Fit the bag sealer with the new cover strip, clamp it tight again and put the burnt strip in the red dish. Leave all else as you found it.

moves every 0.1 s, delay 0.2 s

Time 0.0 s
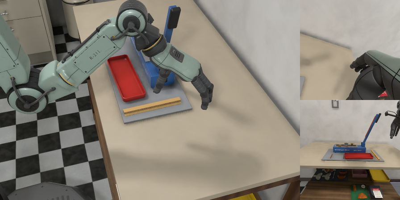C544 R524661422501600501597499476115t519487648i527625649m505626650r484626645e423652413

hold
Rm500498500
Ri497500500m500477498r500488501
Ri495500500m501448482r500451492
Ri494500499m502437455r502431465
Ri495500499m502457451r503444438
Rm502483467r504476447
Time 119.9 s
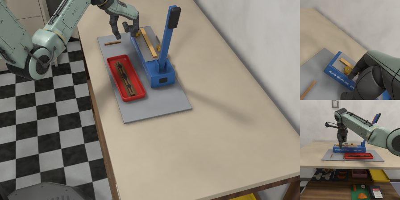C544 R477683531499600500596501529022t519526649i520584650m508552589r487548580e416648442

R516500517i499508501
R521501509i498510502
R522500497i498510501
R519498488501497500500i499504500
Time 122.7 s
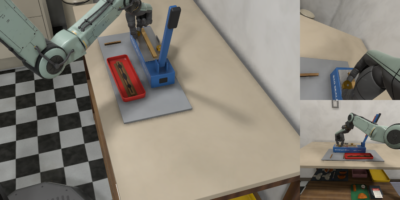C544 R488685538501600503539496592009t519535648i521574649m508552587r487548578e427646441

R500500500503528497500m500500496r500500497
R500500500502529498500m500500496r500501497
R500499500501530499500m500500496r500501497
R500500501500530499500
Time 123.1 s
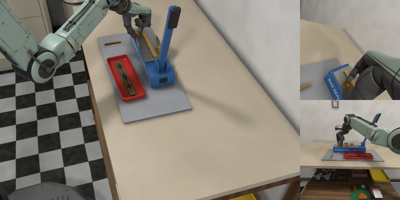C544 R487685537506600506572491569008t518536648i522574650m508553582r487548573e420648439

R500500501500531499500t505514496m500500497r500501497
R500500500500533500500
R501500500499536500500t507515496m500501498r500501498
R500501500499538500500
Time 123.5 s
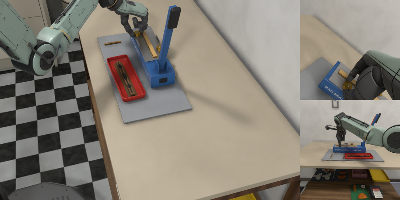C544 R487685538509600504593490535008t516536648i522573649m508553578r487550570e418646444

R500501500499539501500t508516496i500490497m500501499r500502499
R500502500500538504500
R500502500501538505500
R500501500501535504500
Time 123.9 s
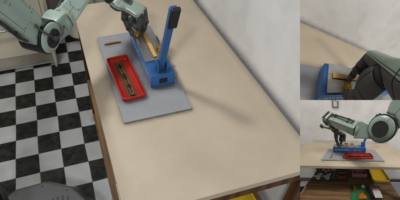C544 R487685537509600499596491472009t517535648i522573649m508554576r487552567e421639460

R500501500501533504500
R500501500501525503500t509516496
hold
R500501501500503501500t514516497
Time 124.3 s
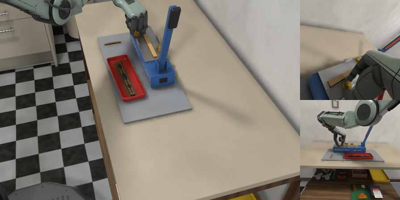C544 R487685537503600498570497429009t513535648i521574649m508554576r487552567e428625476

R500501501
hold
Rt506507498i501494498
R502501502501500499500t499499500i500499500
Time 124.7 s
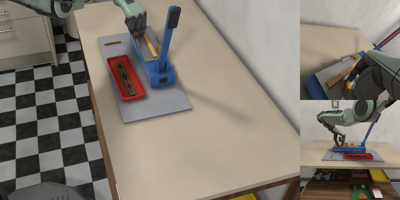C544 R486685537501600498566497425008t516536648i521574649m508554576r487552567e430621479

Ri500501500
Rt500499500
Rt501499500i500501500
Rt501499500
Rt501495500i499505500m500500501r500500501
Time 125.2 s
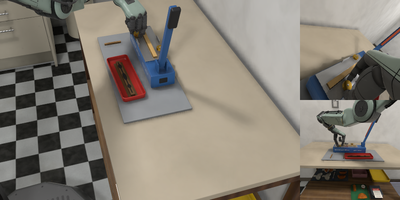C544 R487685537502600498566497425012t514534648i521576650m508554576r487552567e430621479

Rt504491500i499510500m500501504r500498505
R501495501t505488500i499515500m500500506r500499506
R500484500t504489500i499518499m500498509r500499506
R499476501500500501500t502489500i499512500m499498508r500499506
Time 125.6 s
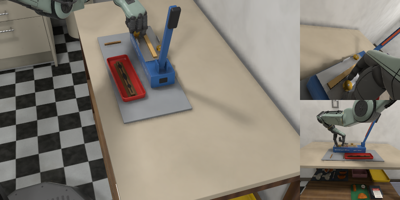C544 R487685537502600498566497425023t516527648i520584650m508554579r487551571e430621479

R498474503t501490500i500508500m499499506r500498505
R497476507r500498504
R495480512
R495486511m500500501
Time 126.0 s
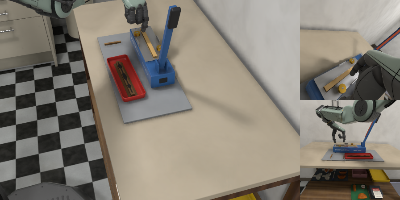C544 R487675538502600499566498425043t520513648i519599650m508552588r487549578e430621479

R497494505
hold
hold
hold
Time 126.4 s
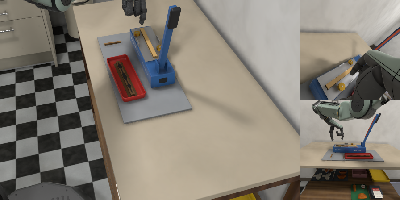C544 R485670542502600498566498425046t520511648i519600649m507552590r487548579e429617483

hold
R495499499497495498500
R489497498495490496500
R483497497493486495500
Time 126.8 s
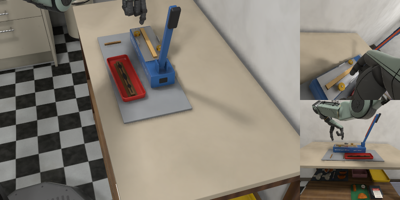C544 R485670542502600498567497426046t520511648i519600649m507552590r487548579e429617483

R480496496491484494500
R479496496490482493500
R479495496490482493500
R479492495490482493500
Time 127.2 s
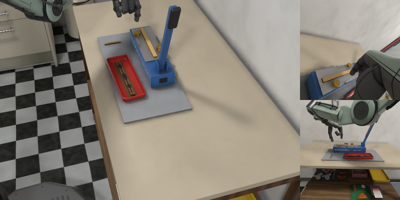C544 R479669540510599489579485440046t520511648i519600649m507552590r487548579e422624479

R479488495490482493500
R478484494490482493500
R479481495490482493500
R479481495491483494500
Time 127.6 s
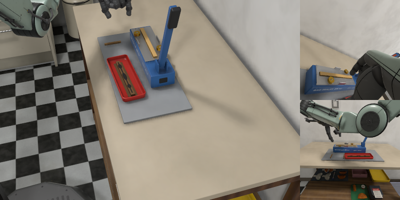C544 R469664537527594479590467472046t520511648i519600649m507552590r487548579e412633471

R481482495491484494500
R485485495493487495500
R489489497495490496500
R494495499497495498500
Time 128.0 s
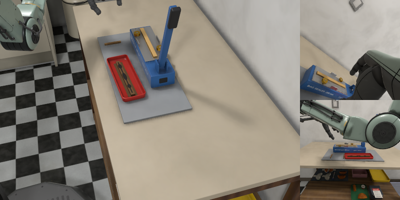C544 R461655535542587475590457501046t520511648i519600649m507552590r487548579e405639462

R498499500
hold
hold
hold
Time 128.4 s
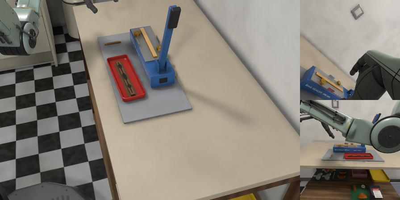C544 R458653534546585475589454508046t520511648i519600649m507552590r487548579e403641459

hold
hold
hold
hold
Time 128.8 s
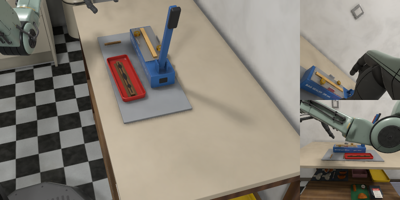C544 R458653534546585475589455508046t520511648i519600649m507552590r487548579e403641459

hold
hold
hold
hold
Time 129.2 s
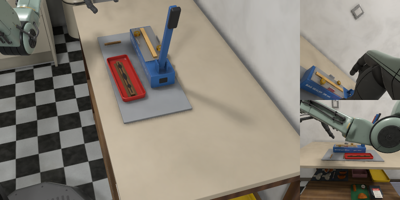C544 R459653534546585475589455508046t520511648i519600649m507552590r487548579e403641459

done
